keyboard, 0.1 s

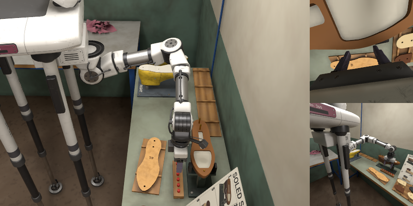R 96 932 692, 0 100 1, -2 1 -100, 68. Base. Camera 1041, 0 67 74, 100 0 0

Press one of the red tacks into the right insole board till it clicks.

> s1
